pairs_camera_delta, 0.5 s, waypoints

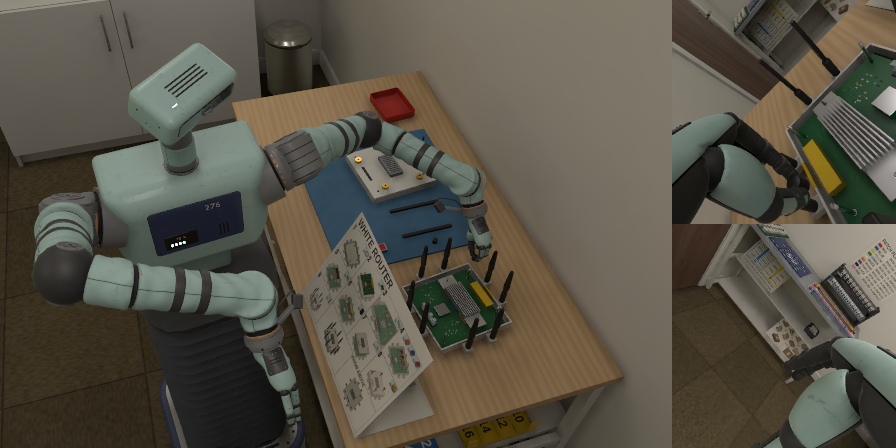R -89 300 1149, -2 67 74, 40 69 -61, 81, tips 13 -10 103, 18 89 104, 3 90 105. L 356 82 1670, 1 67 74, -46 -66 60, 2, tips 13 -27 104, 13 -48 105, 5 -37 53. Base. Camera 1405, 2 -67 -74

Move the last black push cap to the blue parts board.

R: position x=+0 y=+0 z=+0 | L: position x=+0 y=-41 z=+48 rotation rx=+0.2 ry=-22.3 rz=-24.9 grip=-2 thumb thumb_x=+2 thumb_y=-14 thumb_z=-5 index index_x=+2 index_y=+12 index_z=-5 middle middle_x=+0 middle_y=+0 middle_z=-1 | base forward=+0 left=+0 turn_left=+0.0
